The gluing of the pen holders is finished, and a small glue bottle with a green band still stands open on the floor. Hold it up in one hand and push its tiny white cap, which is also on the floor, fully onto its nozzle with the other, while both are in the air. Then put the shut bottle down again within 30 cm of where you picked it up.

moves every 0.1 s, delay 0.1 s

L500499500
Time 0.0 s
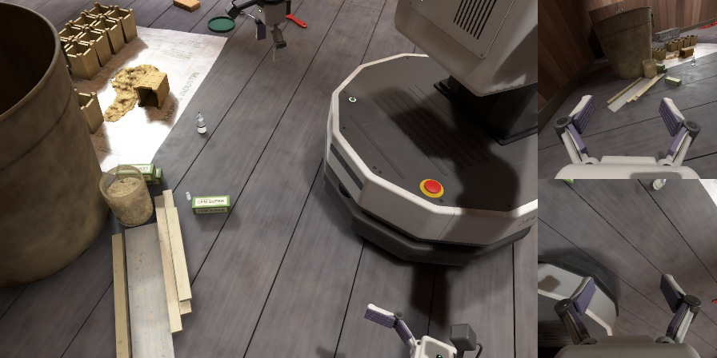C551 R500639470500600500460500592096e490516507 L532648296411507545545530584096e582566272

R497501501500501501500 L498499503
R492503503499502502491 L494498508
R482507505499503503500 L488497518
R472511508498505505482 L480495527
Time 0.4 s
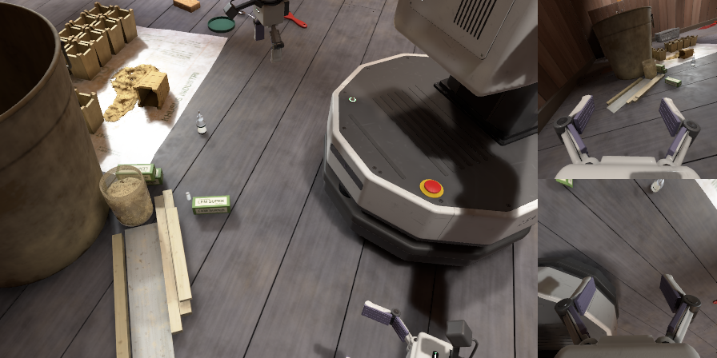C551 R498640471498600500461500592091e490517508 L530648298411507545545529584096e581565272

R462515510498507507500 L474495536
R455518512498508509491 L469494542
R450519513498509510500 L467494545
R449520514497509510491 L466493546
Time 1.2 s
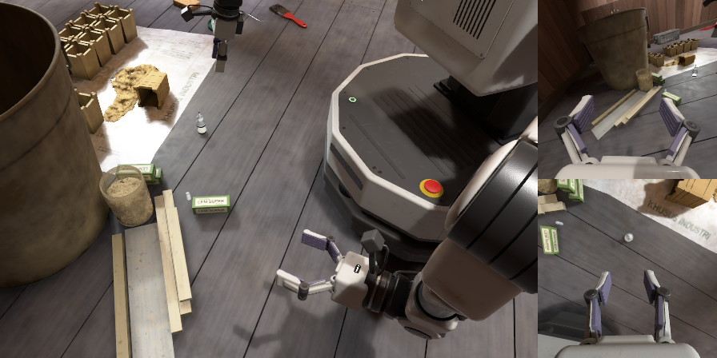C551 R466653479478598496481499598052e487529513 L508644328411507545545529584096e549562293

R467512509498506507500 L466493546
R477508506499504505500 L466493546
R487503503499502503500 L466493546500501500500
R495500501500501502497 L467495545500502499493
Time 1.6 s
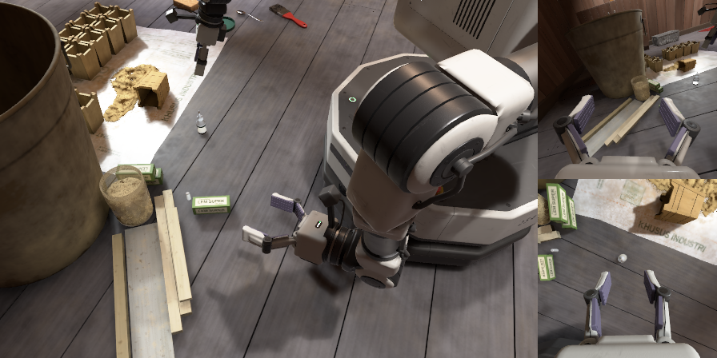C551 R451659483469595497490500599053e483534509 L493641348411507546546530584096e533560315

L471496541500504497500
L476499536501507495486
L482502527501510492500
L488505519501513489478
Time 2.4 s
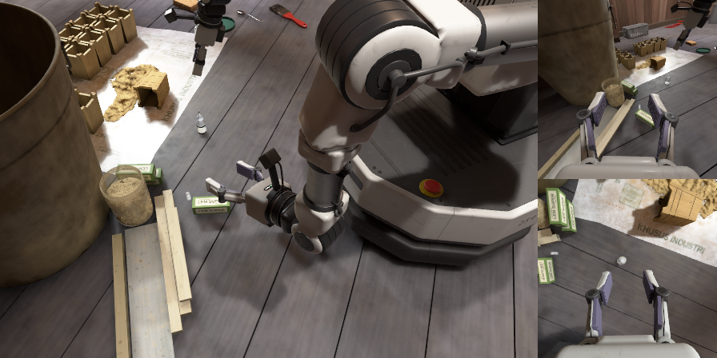C551 R450659484468595497490500600050e483534509 L479644370430523568571516568066e525553337

L497507509500515488500
L498506508500514489500
L499505506500511492500
L499503504500507494500
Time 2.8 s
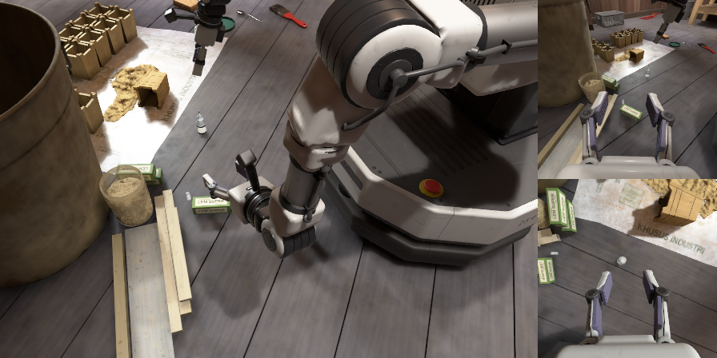C551 R450659484468595497490500600050e483534509 L478647373449532580585504552060e525553337

L499502503500504497500
L500500501500502499497
hold
hold
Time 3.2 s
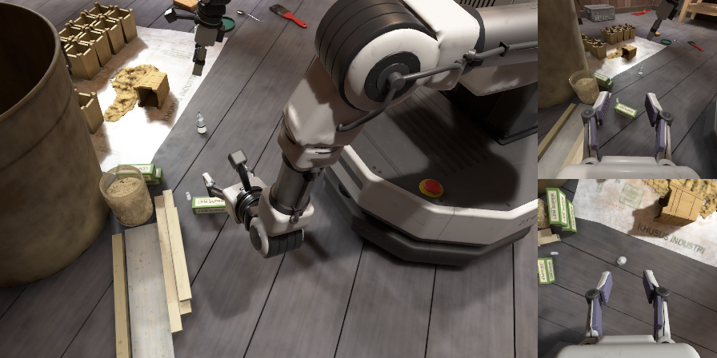C551 R450659484468595497490500600050e483534509 L478648374455534583588500548057e525554337

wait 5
R500498500
L501498500
hold
hold
hold
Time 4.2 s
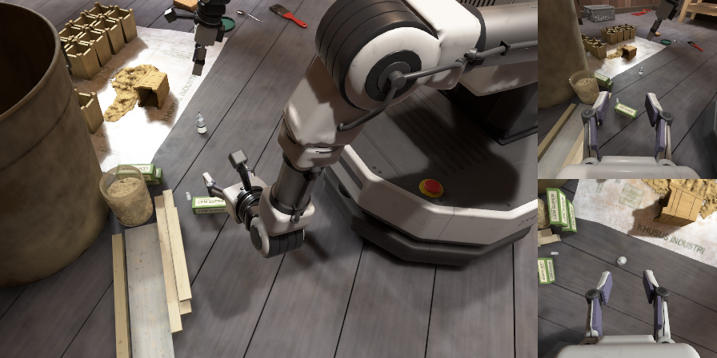C551 R450659484468595497490500600050e483534509 L478648374455534582588500548057e525554337

L500500500
R500503500e499505499 L500504500e500506500
R500510500e499512499 L501511500e500513500
R501518500e499520499 L501518500e500521500
R501524500e498525497 L500524500e500527500
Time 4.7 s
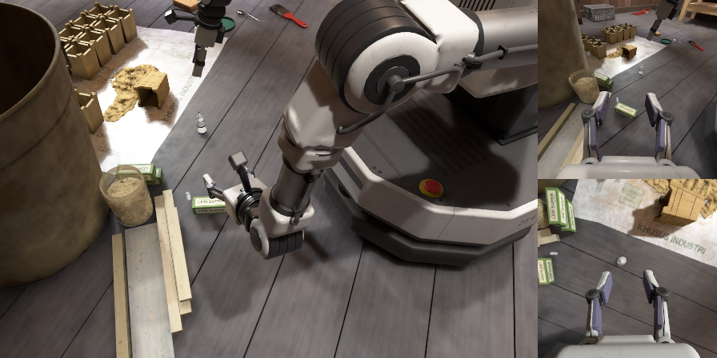C551 R450661484468595497490500600050e483536509 L478650374455534582588500548057e525556337

R501528500e496529495 L500528500e500531499
R500527500e497528495 L500528500e500530499
R500523500e498525497 L501524500e500526500
R500520499e499523499 L501521500e500523500
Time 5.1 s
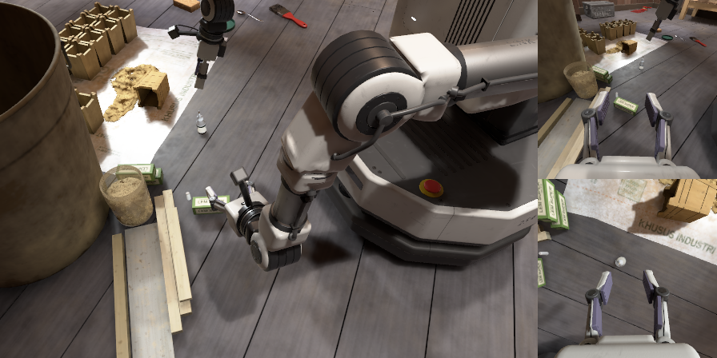C551 R450672484468595497490500600050e482546508 L478660374455534583588500548057e525566337

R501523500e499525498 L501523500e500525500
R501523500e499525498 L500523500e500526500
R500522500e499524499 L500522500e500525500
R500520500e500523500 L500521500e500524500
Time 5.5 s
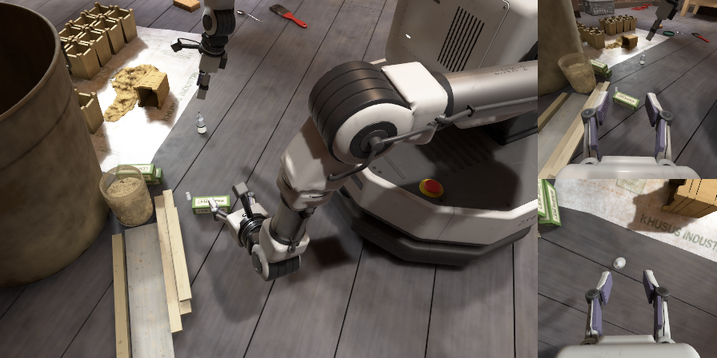C551 R450681484468595497490500600050e482556508 L478670374455534583588500548057e525576337

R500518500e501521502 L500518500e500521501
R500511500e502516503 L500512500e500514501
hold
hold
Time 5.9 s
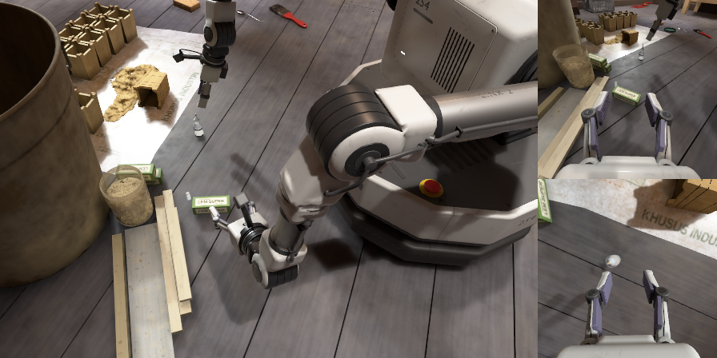C551 R450689484468595497490500600050e483563509 L478677374455534582588500548057e525583337

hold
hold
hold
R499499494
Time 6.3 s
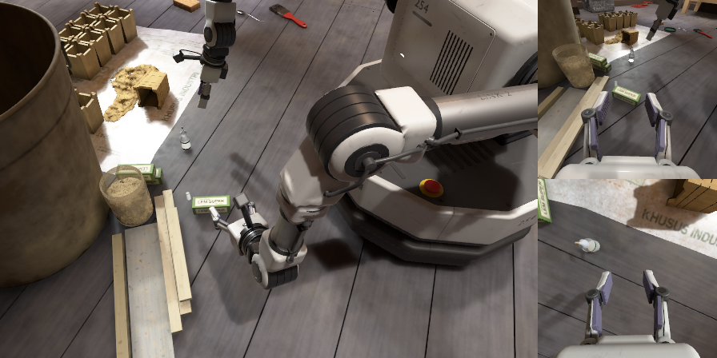C551 R450689484468595497490500600050e483564509 L478677374455534582588500548057e525583337

R497498487500500500494
R494497477
R491497470500500500490
R489497464
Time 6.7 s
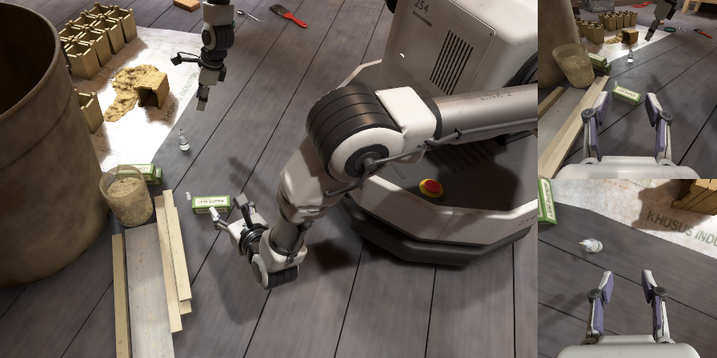C551 R449688479468595497490500600043e481562502 L478677374455534582588500548057e525583337

R488497462500500501497
R489499467
R490503474
R491511484
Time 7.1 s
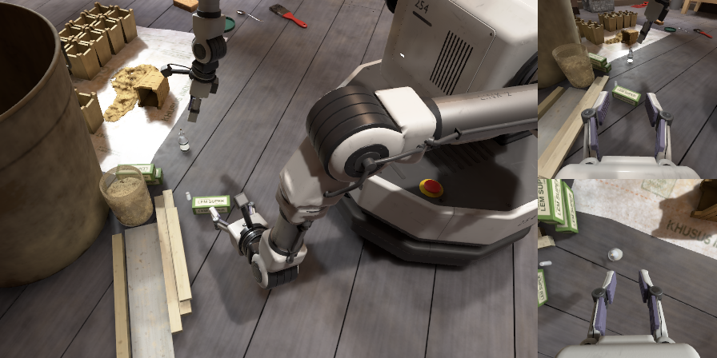C551 R445688466468595498491499600036e477561481 L478677374455534582588500548057e525583337

R491519492
R491523498
R492523499
R493519500
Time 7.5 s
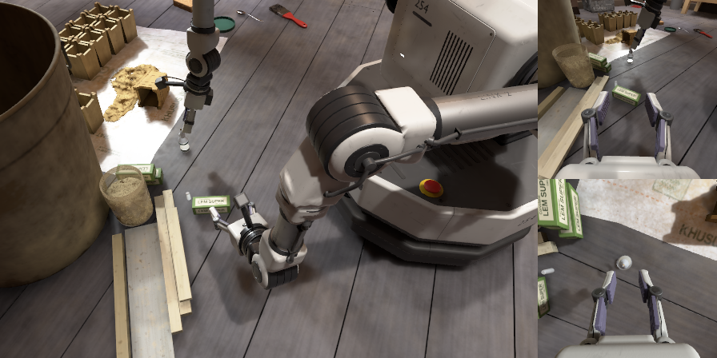C551 R441695461467595497491500600036e475567473 L478677374455534582588500548057e525583337

R495515500
R497508500
hold
hold
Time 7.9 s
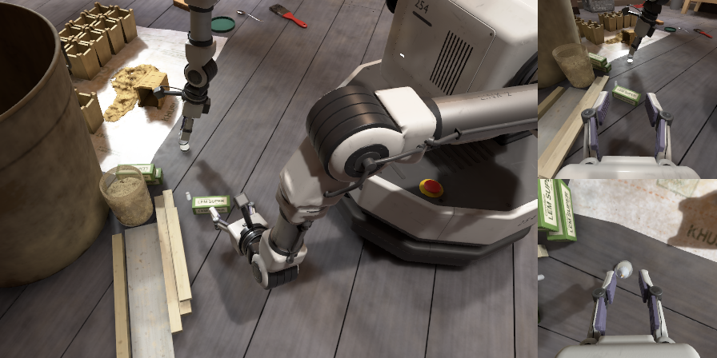C551 R438701460467594497491500600036e473573471 L478677374455534582588500548057e525583337

hold
R498498497
R497497494
R498498494
hold
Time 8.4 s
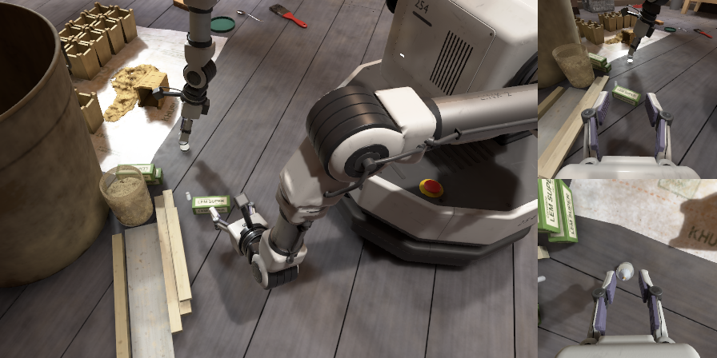C551 R438701459467594497490500600036e473573470 L478677374455534582588500548057e525583337

R500499500
hold
R500498500500500500475
hold
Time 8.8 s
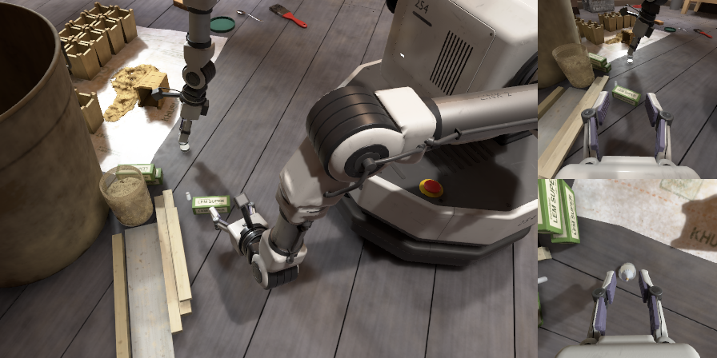C551 R438701459467594497490500600036e474573469 L478677374455534582588500548057e525583337

R500499500
hold
R500498500
R500493500
R500485500
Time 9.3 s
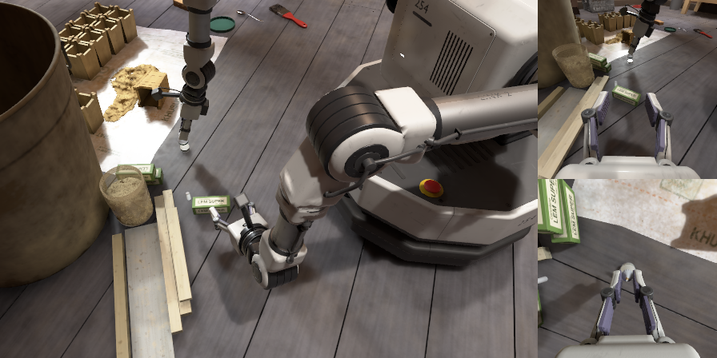C551 R437701459467594497490500600017e474573469 L478677374455534582588500548057e525583337

R501472500
R502461498500499500500
R505454491500495500500
R508455484500491500500
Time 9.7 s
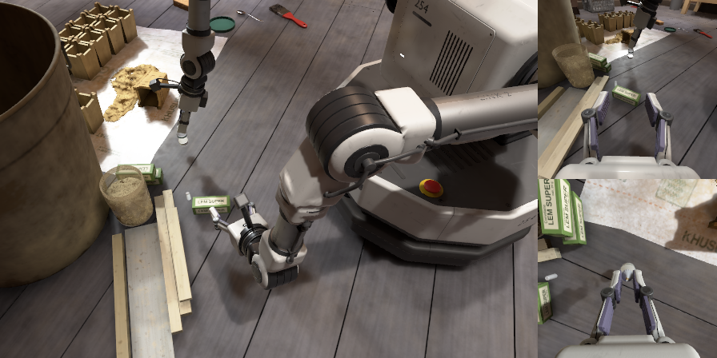C551 R438691459467594497490500600017e475565472 L478677374455534583588500548057e525583337

R511465476500486500500
R514477470500483500500
R517490467500481499500
R517495465499480499500
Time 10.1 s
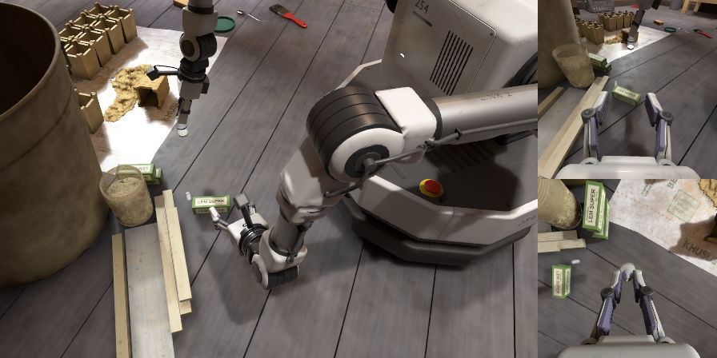C551 R441678450468594492474499597017e480552470 L478677374455534583588500548057e525583337

R517498464499479500500
R517498464499479500500
R518497464500479500500
R518497465500479500500
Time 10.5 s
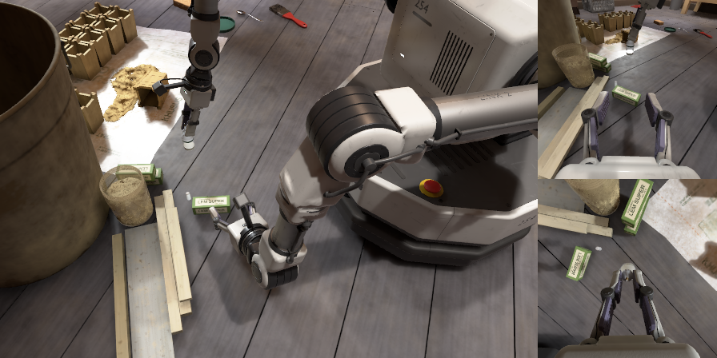C551 R448676436471594483449499586017e483550458 L478677374455534583588500548057e525583337

R518498466499480500500
R518499465499480499500
R518499465499479499500
R519499464499479500500
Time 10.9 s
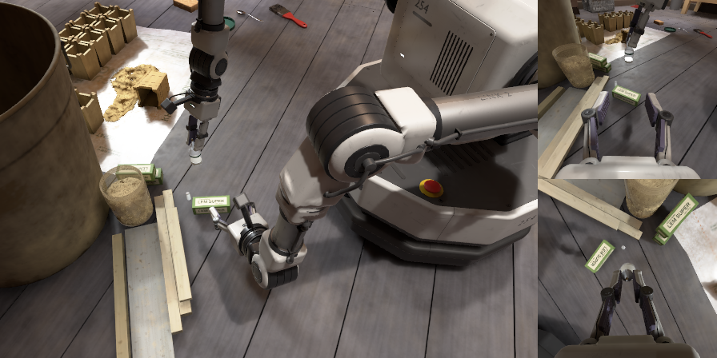C551 R454676422477594477428499569017e487548445 L478677374455534583588500548057e525583337

R519499465499479500500
R519499464499479499500
R519499465499479499500
R518499465499480499500
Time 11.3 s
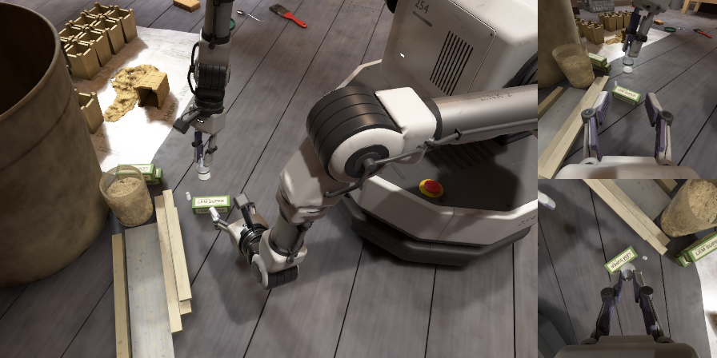C551 R461675408484594471411499546017e492549432 L478677374455534583588500548057e525583337

R517499468500481500500
R515499472500483500500 L500499501
R512499479499487500500 L498501505
R508499485499492499500 L494504512
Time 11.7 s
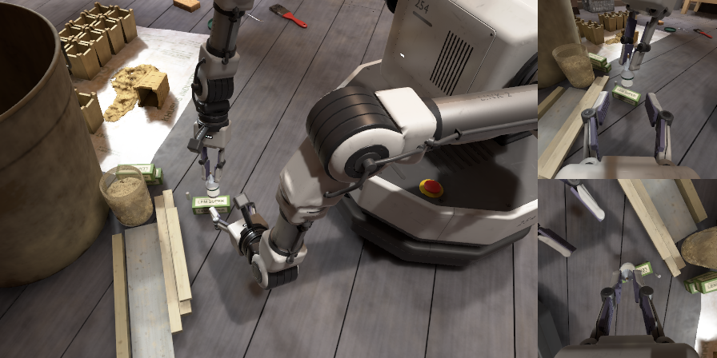C551 R467675396492595469403499522017e499550421 L478677374455534583588500548057e525583337

R504499492499496499500 L488509521
L484512529500500500497
L484513530
L485511527500499500495
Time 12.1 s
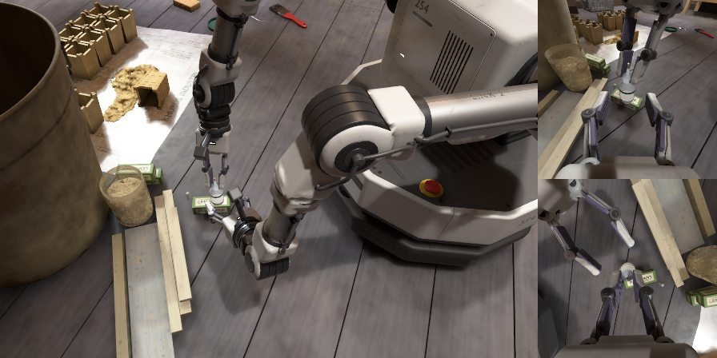C551 R469675392495594467401500515017e500550419 L474681382456534583588500547056e523587343

L488508522
L491506517
L495503509
hold
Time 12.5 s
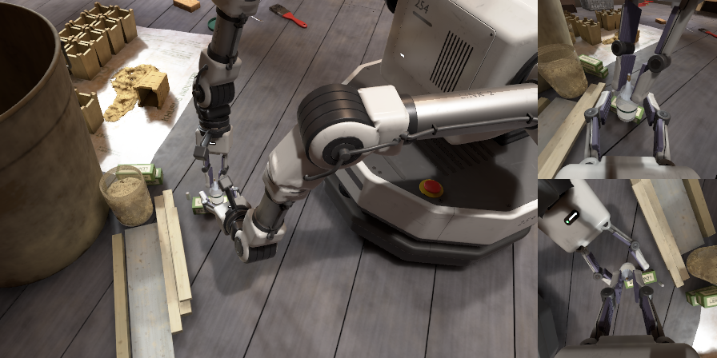C551 R469675391495594467401500515017e500550419 L469684391455534583588500548051e522592350

hold
hold
L501499500500500500469
hold
hold
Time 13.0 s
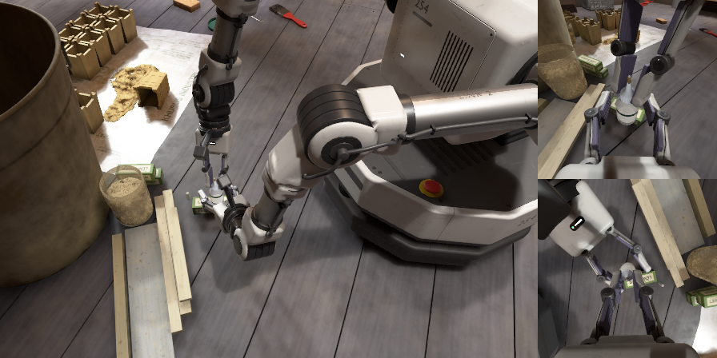C551 R469675392495594467401500515017e500550419 L468685392455534582588500548048e522593351

hold
L500499500
hold
R500500500500500500514
hold
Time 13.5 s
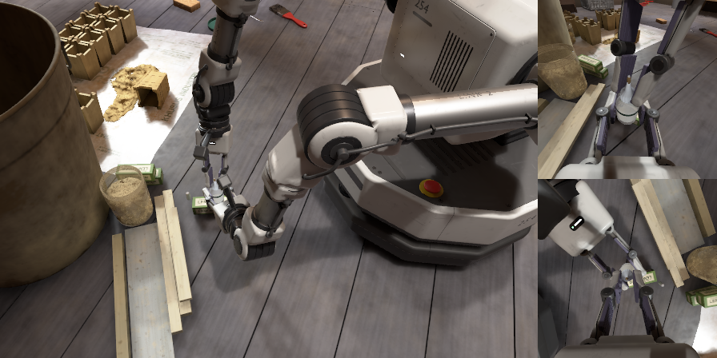C551 R469675392495594467401500515017e500550419 L468685391455534582588500548029e522593351

hold
hold
R501496501
R501490503
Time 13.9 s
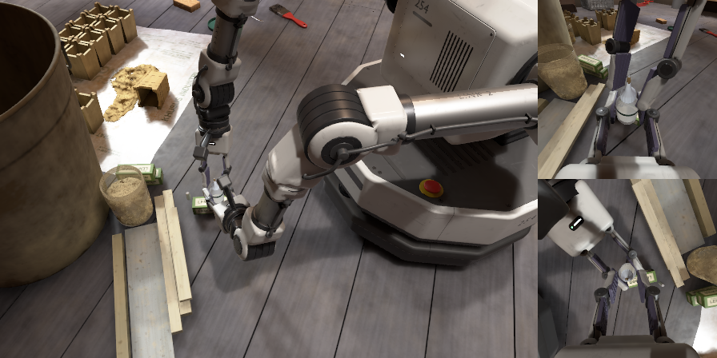C551 R469675392496594467401501515031e500551419 L468685392455534582588500548029e522593351

R501480507
R502470511
R498465515
R492468520
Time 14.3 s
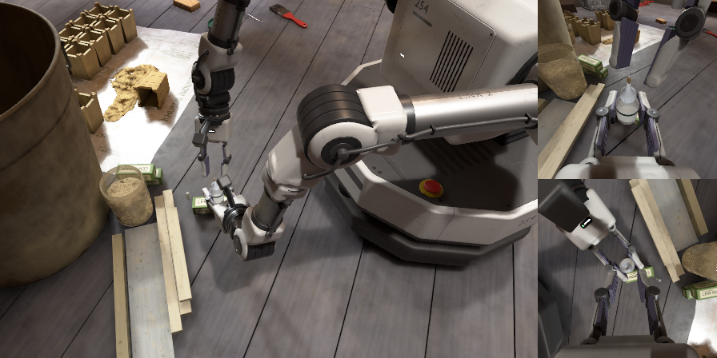C551 R469666395495594467401500515031e502545421 L468685392455534583588500548029e522593351

R481478526
R470490531
R463503533500501501500
R462513532500504501500
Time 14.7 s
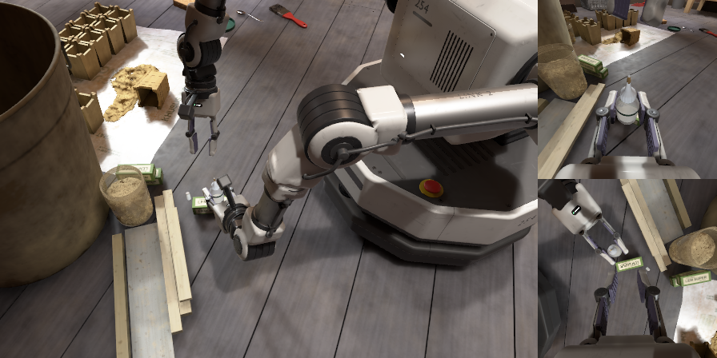C551 R461659405496594467401501515031e498537434 L468685392455534582588500548029e522593351

R467523527501509501495
R477532518501514501500
R489539509500517501491
R497542502500519501500
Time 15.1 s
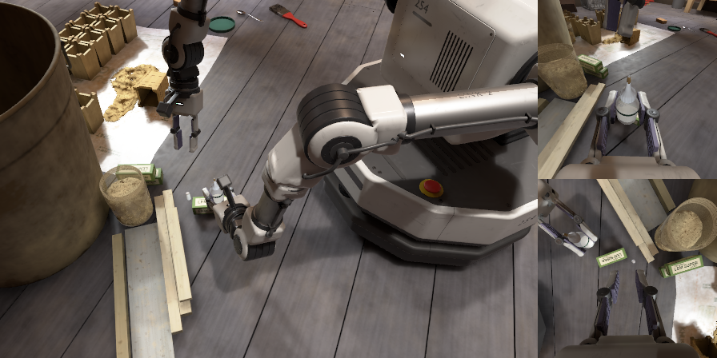C551 R450669414491594467404500527023e488545447 L468685391455535582588500548029e522593351

R500544500500520501497
R501547500500520501500
R500549502500519501500
R498547503500515501500
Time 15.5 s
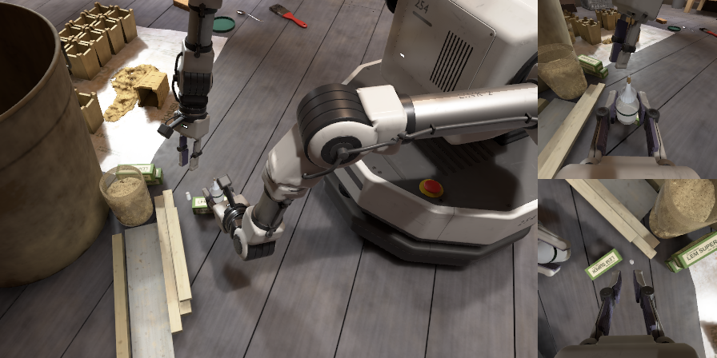C551 R449684414484594470412500548019e483559442 L468685392455535582588500548029e522593351

R497538503500511501500
R497527502500507501500
R497515501500505501500
hold
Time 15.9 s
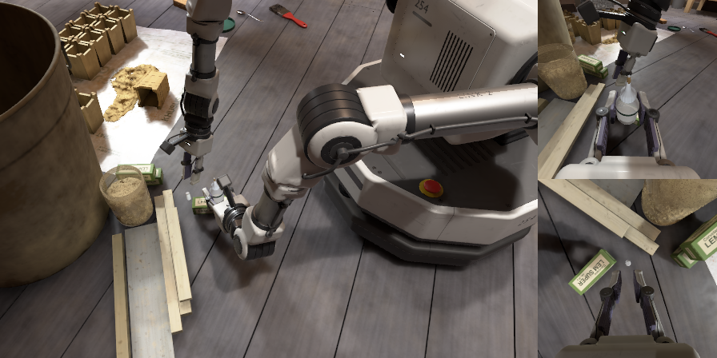C551 R448700415478594473422500563019e480572439 L468685392455535582588500548029e522593351

R500501500
hold
hold
R500504499
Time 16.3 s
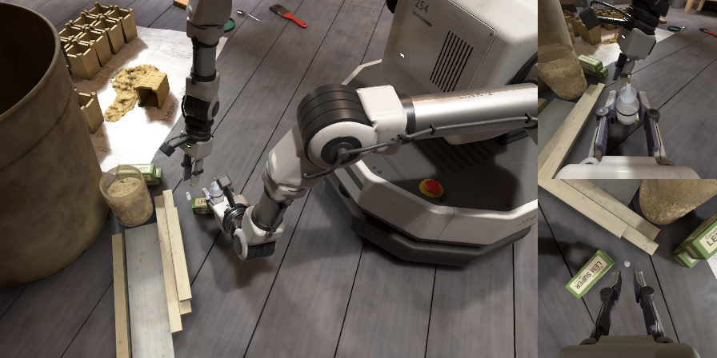C551 R448701415477594473423500564019e480574439 L468685392455534582588500548029e522593351

R500509498
R499515497
R497517496
R497518496
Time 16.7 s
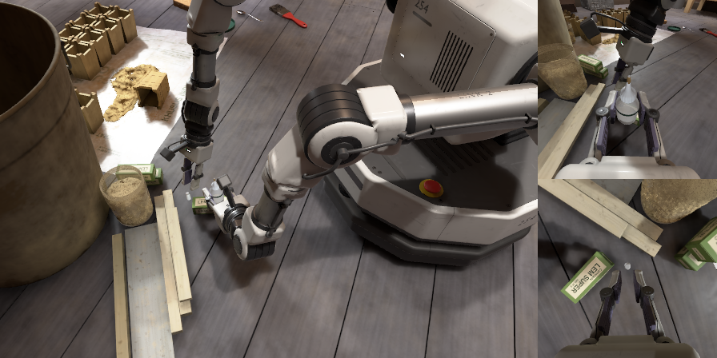C551 R447706414478594473423500564019e480578438 L468685392455534582588500548029e522593351

R496515496500500500500
R497513496
R498510497
R499506498
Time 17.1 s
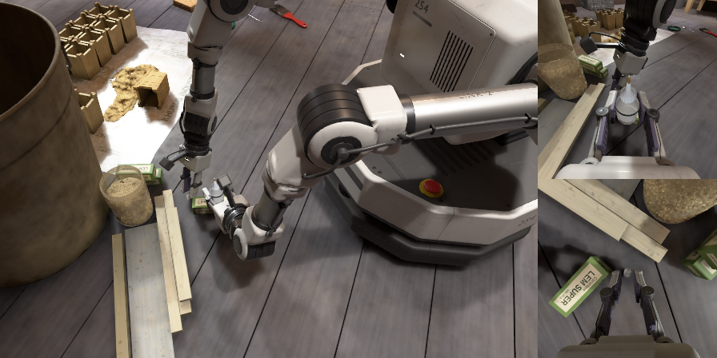C551 R446712413478594473423500563019e479585437 L468685392455535582588500548029e522593351

hold
hold
hold
R500499500500500500481
hold
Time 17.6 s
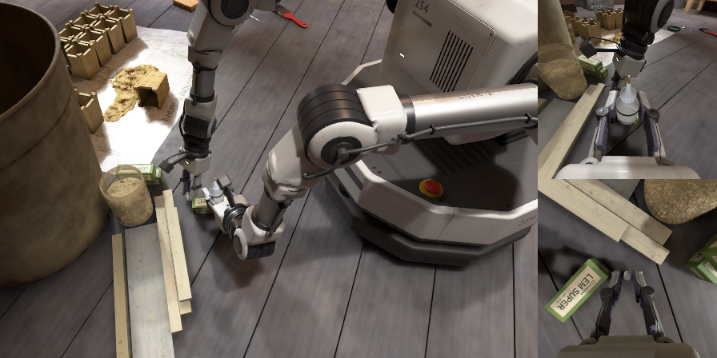C551 R446713412478594473423500564019e480587437 L468685392455534582588500548029e522593351

hold
hold
R501495500
R501489500
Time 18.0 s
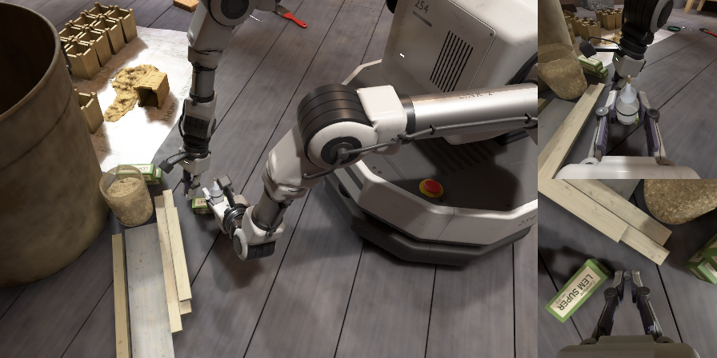C551 R445713412478594473423500564010e479587437 L468685392455534582588500548029e522593351

R501477500
R501466501
R502454500500497500500
R504446498500493500500
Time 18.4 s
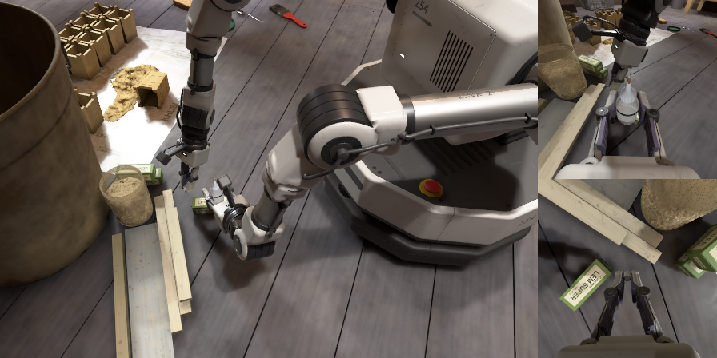C551 R445703412478594473423500563010e480580437 L468685392455534583588500548029e522593351

R506444497500488500500
R507447496500484500500
R508450495500480499500
R509451494500479499500
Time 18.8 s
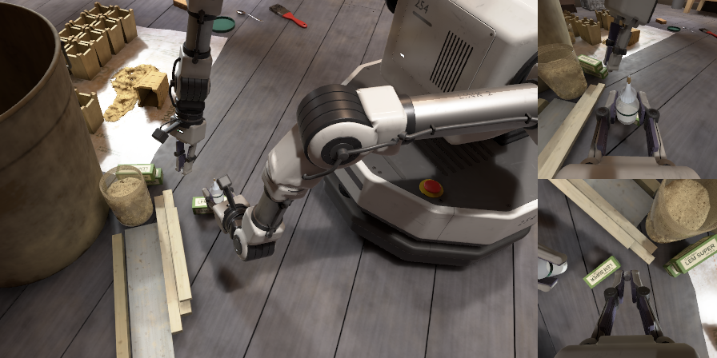C551 R447682411482594470413499549010e484561439 L468685392455534583588500548029e522593351

R512453492500479499500
R515455489500480499500
R522463482501482500500
R531476474501487500500
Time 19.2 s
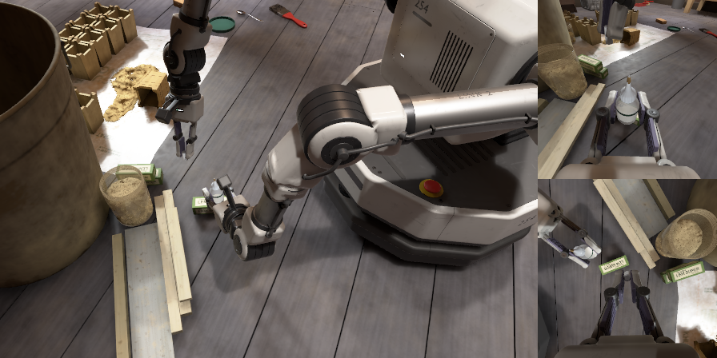C551 R451664407491594466403500524010e490546441 L468685392455534583588500548029e522593351

R536490468500492499500
R536499467499496499500
R531504472
R523504480
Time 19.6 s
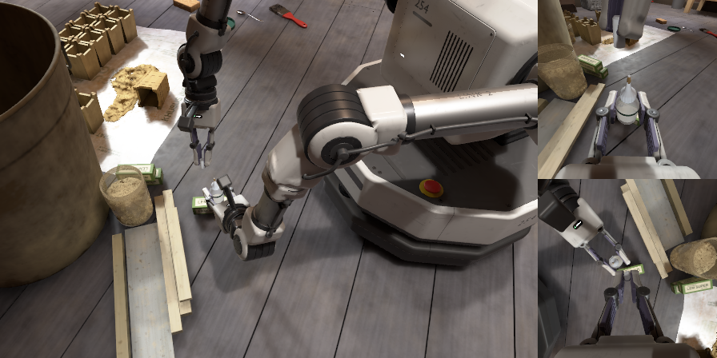C551 R464661395495594466401500515010e501540428 L468685392455534583588500548029e522593351

R514503488
hold
hold
hold
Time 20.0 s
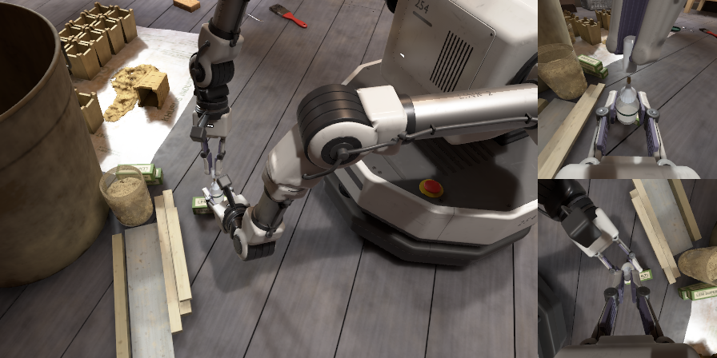C551 R469662391495594466401500514010e506541420 L468685392455534582588500548029e522593351

R501504500
R501508500501500500500
R500511500
R500512500
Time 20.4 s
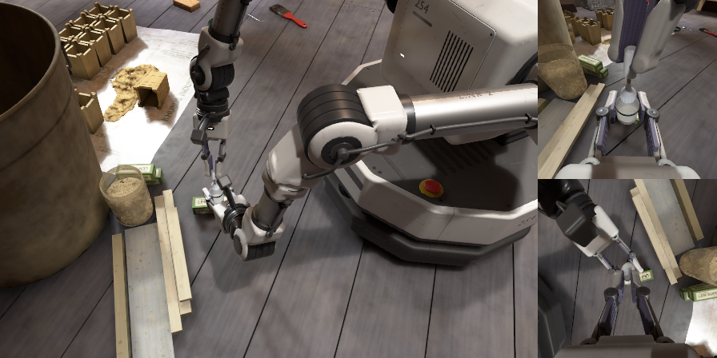C551 R469664391495594466401500514010e505542420 L468685392455534582588500548029e522593351

R501512501
R501510500
R500507500
R500506500
